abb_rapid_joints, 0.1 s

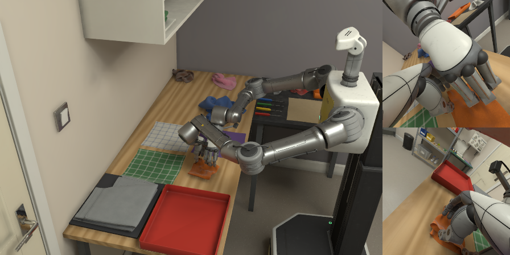R joints 63 31 -67 99 70 -53 -1, 612 66 54, 0 1 -100, 21 98 1, 36, tips 14 25 134, 25 76 135, 6 77 135, -12 77 131. L joints 66 31 -58 72 102 -70 -58, 692 42 54, 0 -1 -100, 21 98 -1, 36, tips 14 -25 134, 25 -77 136, 6 -77 135, -11 -77 131. Torso joints 682. Base. Camera 493 1594 1195, 13 -84 -53, -99 -15 0
T_ROB_R: MoveAbsJ [62.7,31.3,-67.4,99.5,69.8,-53.3,-1.3], vmax, fine, tool0;
T_ROB_R: g_MoveTo 36.0;
T_ROB_R: Set_thumb [14.3,24.5,134.0];
T_ROB_R: Set_index [25.0,76.5,135.2];
T_ROB_R: Set_middle [6.3,77.0,135.3];
T_ROB_R: Set_ring [-11.6,76.7,131.3];
T_ROB_L: MoveAbsJ [66.3,31.4,-58.2,72.1,101.9,-70.1,-58.2], vmax, fine, tool0;
T_ROB_L: g_MoveTo 35.6;
T_ROB_L: Set_thumb [14.4,-25.0,134.2];
T_ROB_L: Set_index [24.7,-76.8,135.6];
T_ROB_L: Set_middle [6.3,-76.8,135.4];
T_ROB_L: Set_ring [-11.4,-76.7,131.4];
Set_torso [681.6];
Set_base [0.0,0.0,0.0];

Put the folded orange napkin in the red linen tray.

T_ROB_R: MoveAbsJ [62.8,31.2,-67.4,99.3,69.9,-53.3,-1.3], vmax, fine, tool0;
T_ROB_R: g_MoveTo 36.5;
T_ROB_R: Set_thumb [14.3,24.7,134.0];
T_ROB_R: Set_index [25.0,77.2,135.3];
T_ROB_R: Set_ring [-11.5,76.1,131.4];
T_ROB_L: MoveAbsJ [66.4,31.3,-58.0,71.5,102.2,-70.6,-58.9], vmax, fine, tool0;
T_ROB_L: g_MoveTo 35.5;
T_ROB_L: Set_thumb [14.4,-24.4,134.3];
T_ROB_L: Set_index [24.9,-77.0,135.7];
T_ROB_L: Set_ring [-11.4,-76.5,131.7];
